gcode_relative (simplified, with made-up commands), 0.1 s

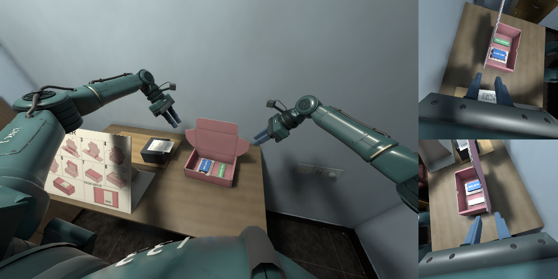R 584 -46 189, -1 59 -80, 100 -3 -4, 29. L 576 313 212, -1 -53 -85, -100 -5 4, 29. Base. Camera 111 24 569, 73 21 -65, 28 -96 0

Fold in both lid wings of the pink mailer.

T1 G91 G1 X0.0 Y0.3 Z0.0
T2 G91 G1 X5.1 Y-2.4 Z-8.1 A-1.3 B0.0 C-0.8 S29.5
